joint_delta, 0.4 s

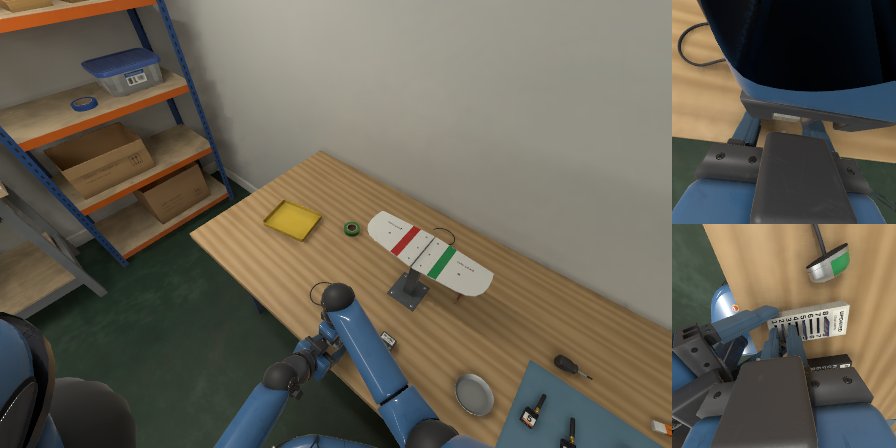R joints -39 13 84 0 -97 -19, 418 61 43, 0 0 -100, 85 -52 0, 13. L joints -17 -25 103 22 -31 -29, 401 71 23, 65 -41 -64, -53 -85 0, 56. Torso joints 748. Base. Camera 109 13 872, 66 11 -75, 16 -99 0

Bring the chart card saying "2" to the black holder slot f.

R500501493500505500487 L500506492502500499480 B500500500
